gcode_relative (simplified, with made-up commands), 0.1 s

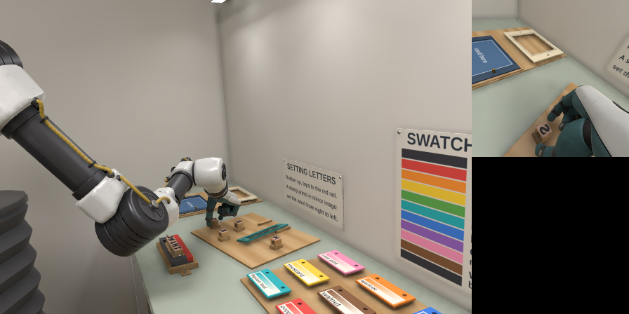R 512 -428 35, 19 34 -92, 87 -49 0, 23, tips 15 20 125, 15 73 126, 7 43 74, -10 40 66, -21 39 59. Base. Camera -500 -644 409, 97 14 -18, 12 -99 -7

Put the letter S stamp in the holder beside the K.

G91 G1 X-0.4 Y0.3 Z-0.3 A0.0 B-0.1 C-6.2 S22.6
